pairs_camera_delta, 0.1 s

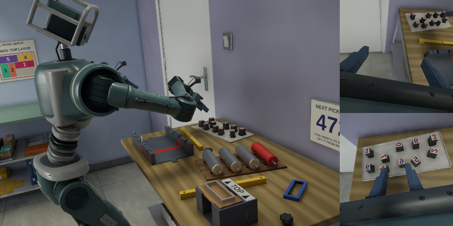R 165 -20 1555, 66 54 52, 51 18 -84, 36. L -188 -131 1744, 82 52 23, 10 26 -96, 110. Base. Camera 1353, -10 -96 -27

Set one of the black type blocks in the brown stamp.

R: position x=+11 y=+18 z=+57 rotation rx=-0.6 ry=-0.2 rz=+0.8 | L: position x=+0 y=+0 z=+0 rotation rx=+0.0 ry=+0.1 rz=+0.0 | base forward=+0 left=+0 turn_left=+0.0
